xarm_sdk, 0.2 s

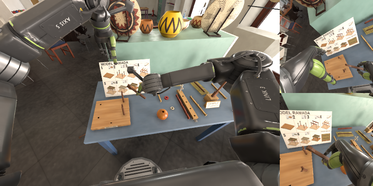R 476 -57 1010, 16 42 -89, 84 -53 -10, 4, tips 15 32 124, 16 57 126, 6 45 63, -10 42 56, -21 39 53. L 535 52 1199, -23 -7 -97, -95 -18 24, 96, tips 15 12 123, 21 -106 124, 4 -106 125, -13 -107 122, -28 -104 102. Base. Head -8 48. Camera 103 -12 1420, 66 -9 -74, -14 -99 0
right.set_servo_cartesian([475.6, -57.4, 1009.9, -173.5, -26.0, 54.8])
right.set_gripper_position(31)
right.move_thumb(15.0, 32.3, 124.1)
right.move_index(16.4, 56.8, 125.6)
right.move_middle(6.4, 45.0, 63.0)
right.move_ring(-9.9, 42.4, 56.1)
right.move_little(-20.8, 39.2, 52.9)
left.set_servo_cartesian([534.9, 52.0, 1199.1, 166.3, -1.3, -78.7])
left.set_gripper_position(850)
left.move_thumb(15.1, 12.0, 123.1)
left.move_index(21.1, -105.6, 124.2)
left.move_middle(4.0, -106.2, 125.3)
left.move_ring(-12.5, -106.9, 121.5)
left.move_little(-28.1, -104.4, 102.2)
base.move(0.0, 0.0, 0.0)
head.move(-8.0, 47.7)

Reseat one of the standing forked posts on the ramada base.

right.set_servo_cartesian([475.3, -57.3, 1009.8, -173.5, -26.0, 54.8])
right.set_gripper_position(0)
right.move_thumb(15.9, 45.5, 119.6)
right.move_index(18.1, 45.4, 121.5)
right.move_middle(6.3, 44.4, 63.5)
right.move_ring(-10.1, 42.7, 55.4)
right.move_little(-20.2, 39.5, 53.0)
left.set_servo_cartesian([535.6, 49.6, 1179.8, 159.4, -2.3, -72.9])
base.move(0.0, -0.1, 0.0)
